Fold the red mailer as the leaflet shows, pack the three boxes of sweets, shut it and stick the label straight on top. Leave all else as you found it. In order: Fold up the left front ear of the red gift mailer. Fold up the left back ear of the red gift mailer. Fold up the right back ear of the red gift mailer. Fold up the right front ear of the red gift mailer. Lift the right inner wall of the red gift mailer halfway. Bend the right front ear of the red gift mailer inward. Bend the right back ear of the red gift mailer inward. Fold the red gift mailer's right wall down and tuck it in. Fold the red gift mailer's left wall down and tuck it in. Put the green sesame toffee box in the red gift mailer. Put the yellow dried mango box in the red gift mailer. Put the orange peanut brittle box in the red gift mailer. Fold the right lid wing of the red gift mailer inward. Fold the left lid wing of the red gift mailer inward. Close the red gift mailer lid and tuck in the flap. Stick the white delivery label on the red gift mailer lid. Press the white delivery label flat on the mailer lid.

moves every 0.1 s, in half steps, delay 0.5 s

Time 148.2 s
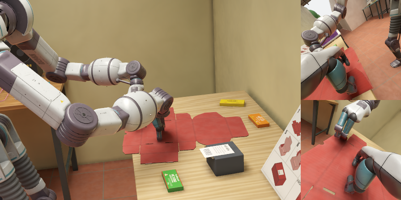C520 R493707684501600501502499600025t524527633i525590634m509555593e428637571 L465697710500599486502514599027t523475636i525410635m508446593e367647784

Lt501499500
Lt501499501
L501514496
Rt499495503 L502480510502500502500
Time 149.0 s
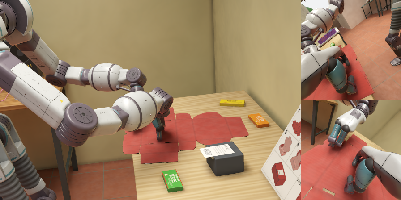C520 R493707684501600502502498600025t525526633i525590635m509555593e427637571 L465705706500599488502512599026t524474632i525410635m508446593e368650780

L561452550
Rt499494502 L583480547
L593496545
L597504542
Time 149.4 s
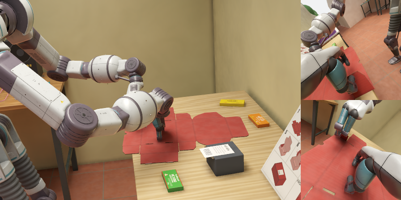C520 R493707684501600502502498600025t524527634i525590635m509555593e428638571 L465691712501600491502509600025t525474634i525410635m508446593e369645786

Rt499497501i499503502m500500499 L597508542
Rt500501500i500498500m500499496 L595518543
Ri501497499 L595528543
Rt500502500i500497500m500500496 L591536543
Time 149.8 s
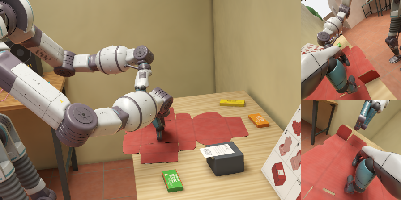C520 R493707684501600502502498600025t524527633i525590635m509555593e427638571 L479682722500600490502510600025t524474634i525410635m508446593e377640787

Rm500500496 L590540541
Ri500498501m500500496 L588542540
Rt500499502i500499502m500500496 L583548536502500500500
L559570526
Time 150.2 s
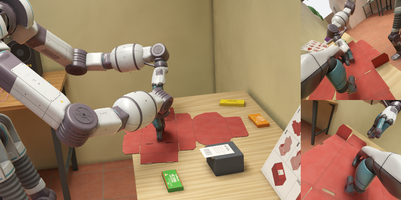C520 R493707684501600501503499600026t525526632i525589634m509554591e427638571 L499683731499599490502510599025t524474634i525410635m508446593e394637781

Ri500500502 L532588511500500500500
Rm500500501 L513572502
Rt499498502 L506542499
Rm500500502 L502530500
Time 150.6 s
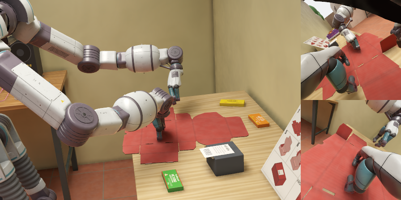C520 R493708684501600500503500600023t525528631i525588633m509554586e428637571 L518690739499599489502511599025t524474634i525410635m508446593e411632770

Rm500500502 L502528498
hold
L502516498
hold
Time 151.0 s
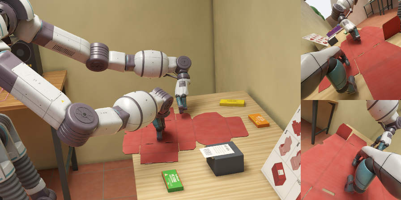C520 R494708684501600500503500600023t525528631i526588633m509554585e428637571 L524704741499599488502512599025t524474634i525410635m508446593e424628759

hold
L502514498498500500500
hold
Lt499501501
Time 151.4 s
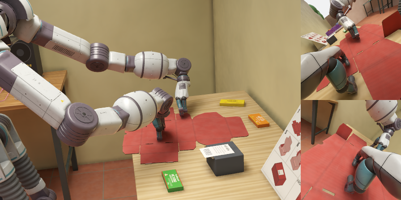C520 R493708684501600500503500600023t525527631i525588633m509554587e428637572 L524706741500599490502510599025t524473633i525410635m508446593e425628757

hold
hold
Rm500500499 L505508491t499501501
L505504483
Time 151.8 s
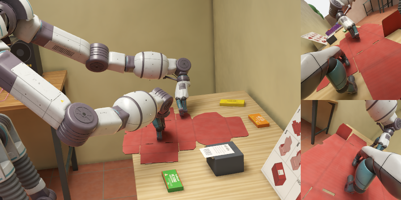C520 R493708684501600501503499600023t525527631i525588632m509554587e428637572 L524706741500600490502510599025t524473633i525410635m508446593e424628758

L505504481t499501501
L503504483496500501500
Rt500499502 L502500489484500501500
L503494493474500500500
L503488495472500501500
L503482495474500500500t500497499
